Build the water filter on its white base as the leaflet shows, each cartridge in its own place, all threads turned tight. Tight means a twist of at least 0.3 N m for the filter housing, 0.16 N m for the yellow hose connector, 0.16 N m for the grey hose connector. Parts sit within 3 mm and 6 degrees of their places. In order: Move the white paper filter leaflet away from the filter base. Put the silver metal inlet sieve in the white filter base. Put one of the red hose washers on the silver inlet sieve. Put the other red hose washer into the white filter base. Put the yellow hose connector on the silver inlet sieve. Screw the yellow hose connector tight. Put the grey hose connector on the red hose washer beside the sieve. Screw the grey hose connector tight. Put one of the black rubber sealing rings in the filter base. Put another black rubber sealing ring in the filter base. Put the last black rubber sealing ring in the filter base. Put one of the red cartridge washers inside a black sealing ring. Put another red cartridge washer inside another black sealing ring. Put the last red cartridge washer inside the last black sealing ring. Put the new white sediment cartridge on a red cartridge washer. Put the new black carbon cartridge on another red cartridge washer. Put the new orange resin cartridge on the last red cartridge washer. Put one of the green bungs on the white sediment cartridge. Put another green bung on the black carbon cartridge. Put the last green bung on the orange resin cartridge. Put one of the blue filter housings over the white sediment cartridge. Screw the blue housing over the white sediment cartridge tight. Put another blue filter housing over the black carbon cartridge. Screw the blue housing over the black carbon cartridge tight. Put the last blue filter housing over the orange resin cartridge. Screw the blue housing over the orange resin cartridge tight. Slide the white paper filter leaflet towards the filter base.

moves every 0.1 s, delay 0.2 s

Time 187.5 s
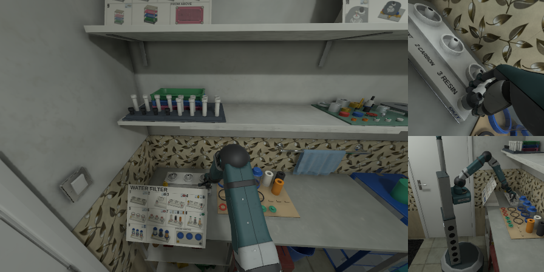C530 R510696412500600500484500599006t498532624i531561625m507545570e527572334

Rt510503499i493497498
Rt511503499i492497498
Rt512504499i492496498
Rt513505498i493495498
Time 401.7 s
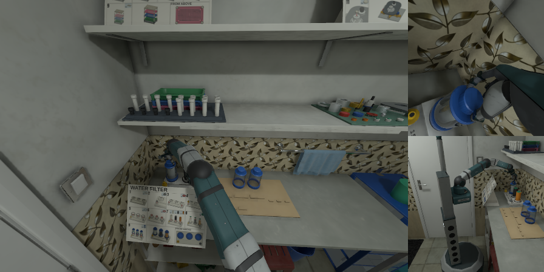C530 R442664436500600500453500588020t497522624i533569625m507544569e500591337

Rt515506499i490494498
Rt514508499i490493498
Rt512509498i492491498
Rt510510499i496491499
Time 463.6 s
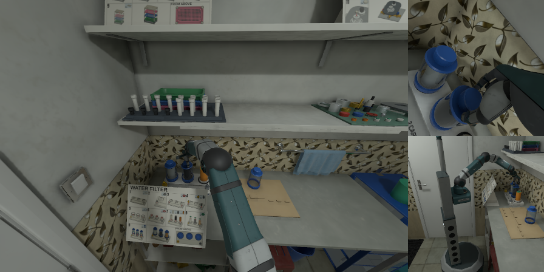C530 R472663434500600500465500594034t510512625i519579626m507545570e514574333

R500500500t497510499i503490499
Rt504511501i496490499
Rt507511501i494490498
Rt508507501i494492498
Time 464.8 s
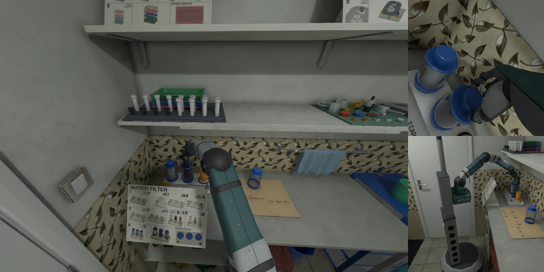C530 R472664434500600500465500594026t503518625i525574625m507545570e514575332

Rt505500500i496501500
Rt503497500i498503500
Rt501496500i501503500
Rt494498500i507501500
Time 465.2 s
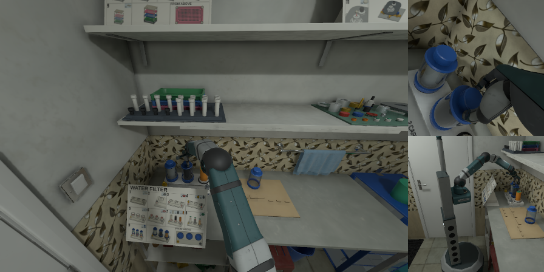C530 R472664434500600500465500594030t512516625i515576626m507545570e514575333

Rt485502500i515498500
Rt480508499i519493499
Rt484510499i516492500
Rt493510499i506491500
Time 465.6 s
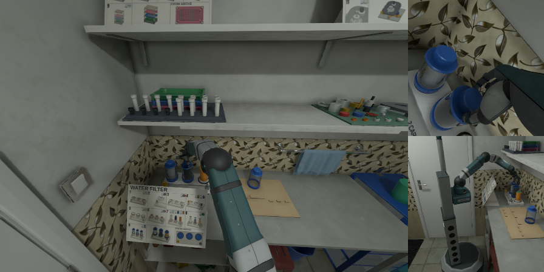C530 R472663434500600500465500594034t506513625i522578626m507545570e514575333

Rt502511500i498490499
Rt507511501i494489498
Rt509507502
R500500500t509506501i494492498
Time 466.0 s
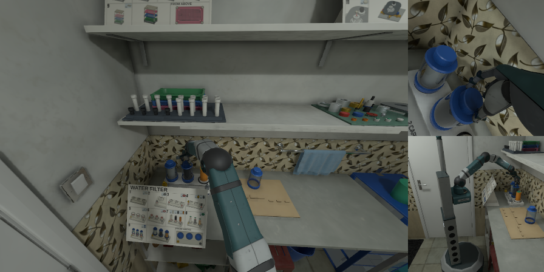C530 R472663434500600500465500594017t492524624i536568625m507545570e514575333

Rt510506501i493493499
Rt511505500i491494498
Rt513504500i490495498
Rt515505499i489495498
Rt515506499i489494498
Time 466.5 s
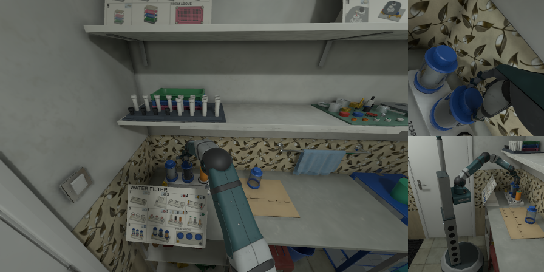C530 R472663434500600500465500594020t496522624i532570626m507545570e514575333

Rt515508499i491492498
Rt513509499i493491498
Rt507500500i496500500
Rt504498500i498503500
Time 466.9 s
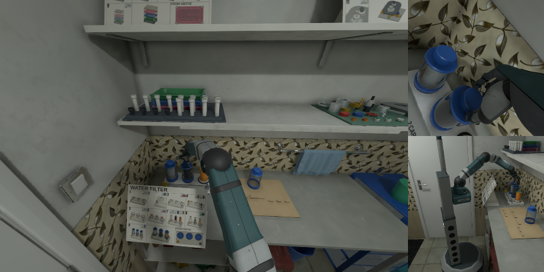C530 R472664434500600500465500594028t507517624i519575625m507545570e513575332

Rt502496500i499504500
Rt498498500i504502500
Rt489500500i512499500
Rt481506500i518494500
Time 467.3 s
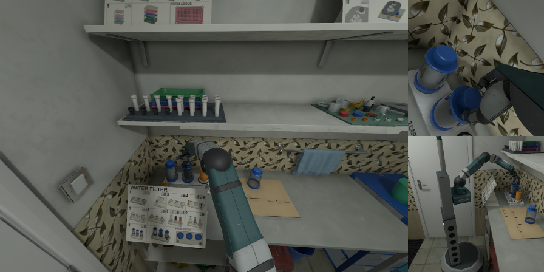C530 R472664434500600500465500594033t514514625i515578625m507545570e514575333

Rt481509499i518491500
Rt489510499i510491500
Rt499510499i502491499
Rt506511501i495490499
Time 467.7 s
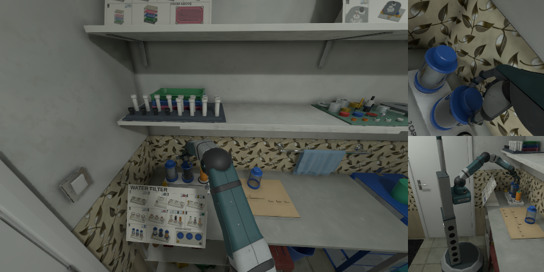C530 R472663434500600500465500594027t495517625i533574625m507545570e514575333

Rt508511501i494490498
R500500500t508507501i494492498
Rt509506501i493493498
Rt511505500i492494498
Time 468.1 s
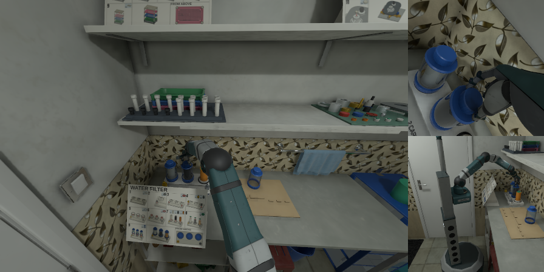C530 R472663434500600500465500594017t493524624i536567625m507545570e514575333

Rt513504500i491495498
Rt515505500i490495498
Rt515506499i489494498
Rt515507499i490493498
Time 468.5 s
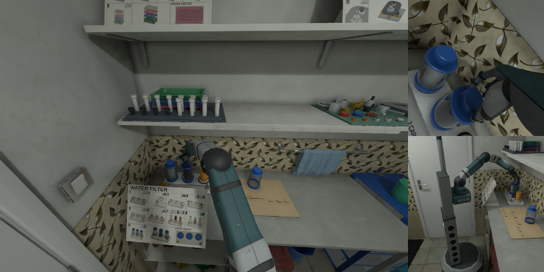C530 R472664434500600500465500594023t498520624i529571625m507545570e514575333

Rt513509499i491491499
Rt511510499
Rt505499500i497501500
Rt502496500i499504500
